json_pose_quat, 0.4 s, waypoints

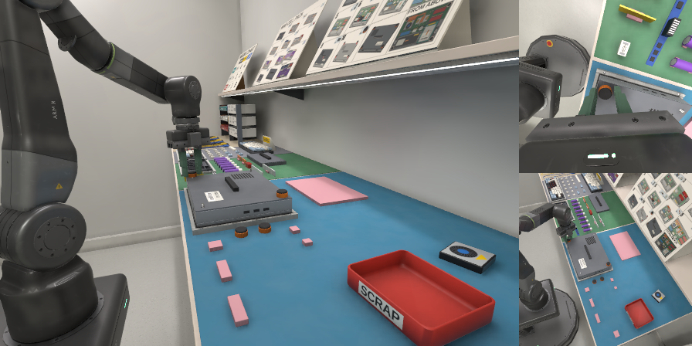R 357 241 66, 0 0 -100, 92 39 0, 31. Base. Camera 322 -582 256, 27 93 -24, 96 -29 -3
{"arm": {"position": [0.357, 0.241, 0.066], "rotation": [0.001, 0.553, 0.833, 0.000], "gripper": 0.031}, "base": [0.000, 0.000, 0.000]}

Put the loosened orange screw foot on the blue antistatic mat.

{"arm": {"position": [0.356, 0.241, 0.066], "rotation": [0.001, 0.236, 0.972, -0.001], "gripper": 0.020}}
